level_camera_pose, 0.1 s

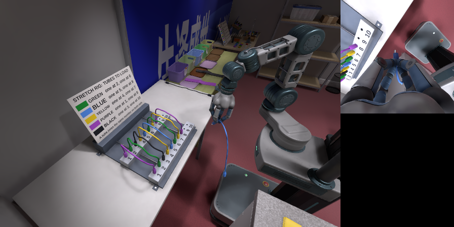R 257 565 606, -8 99 -10, 80 0 -60, 5, tips 0 -10 159, 9 0 160, 0 13 160, -15 0 159. Base. Camera 1515, 1 66 75, 100 -1 0
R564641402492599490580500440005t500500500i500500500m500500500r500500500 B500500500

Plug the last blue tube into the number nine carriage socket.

R550644401495596474575487435000t500509496i486500493m500487493r511500494
